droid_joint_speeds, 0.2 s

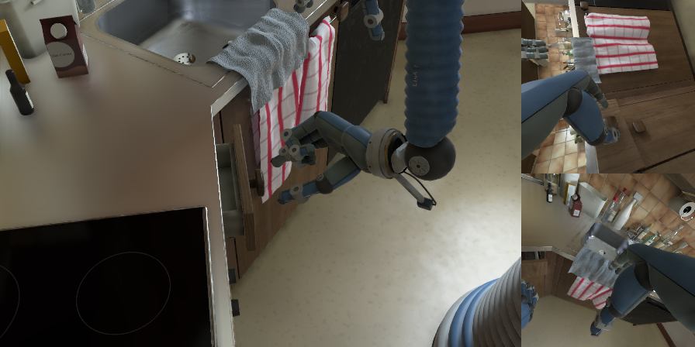R joints 121 -2 50 91 81 51 -81, 717 102 1036, 0 0 -100, 100 0 0, 154, tips 26 -17 196, 37 167 199, 7 168 200, -22 168 194. L joints 103 -9 -8 120 7 81 -56, 643 371 821, 58 62 -53, -73 68 0, 45, tips 27 -26 198, 26 -124 200, 11 -70 120, -18 -65 107. Torso joints 336. Camera 184 953 1637, 45 -50 -74, -76 -64 -3

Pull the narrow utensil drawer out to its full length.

[0.00, 0.00, 0.00, 0.00, 0.00, 0.00, 0.00, 0.00, 0.000, 0.000, 0.000, 0.000, 0.000, 0.000, 0.000, 0.000, 0.000, 0.000, 0.000, 0.000, -0.02, 0.06, -0.08, -0.12, -0.09, -0.10, 0.03, 0.75, 0.000, -0.026, 0.000, 0.000, 0.010, 0.000, 0.000, 0.000, 0.000, 0.000, 0.000, 0.000, 0.000]
